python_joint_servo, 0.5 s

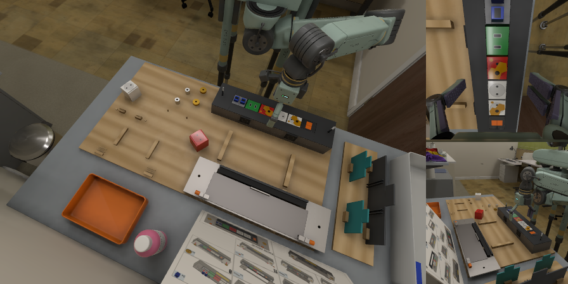R joints -93 104 61 133 59 100 51, 502 109 80, 0 0 -100, -99 15 0, 114. Torso joints 601. Base. Camera 920 -17 624, -42 -7 -90, -24 97 4
arm.servo_j([-1.618, 1.815, 1.058, 2.327, 1.036, 1.749, 0.897])
arm.gripper.move(0.114)
torso.move(0.601)
base.move(0.000, 0.000, 0.000)

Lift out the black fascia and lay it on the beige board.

arm.servo_j([-1.622, 1.794, 1.095, 2.356, 1.075, 1.728, 0.891])
